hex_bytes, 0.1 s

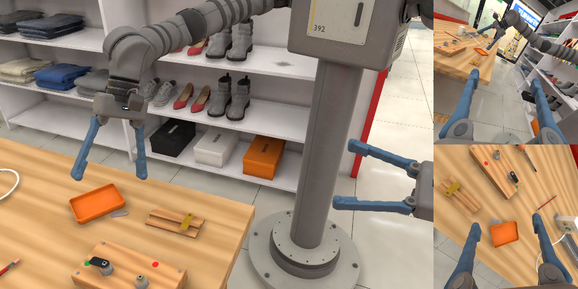R -223 419 527, -18 87 -45, -74 -42 -52, 124. L 246 393 490, -88 7 46, 42 -32 85, 124. Camera 538, -1 55 83, 100 1 0

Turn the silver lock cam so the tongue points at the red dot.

7FE7F6828800800800529800800800800800800000
